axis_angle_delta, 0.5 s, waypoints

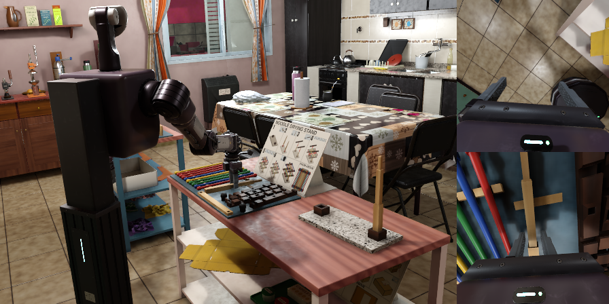R 635 -114 25, 0 0 -100, -60 -80 0, 32. L 386 463 65, 13 8 -99, 0 -100 -8, 110. Base. Camera -1013 -1063 725, 83 49 -27, 49 -87 -5

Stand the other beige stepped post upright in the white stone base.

right position: 0.0 0.0 -0.2; rotation: -0.41 -0.91 0.08 0.2; gripper: 0.0
left position: 0.0 0.0 0.0
base: 0.0 0.0 0.0
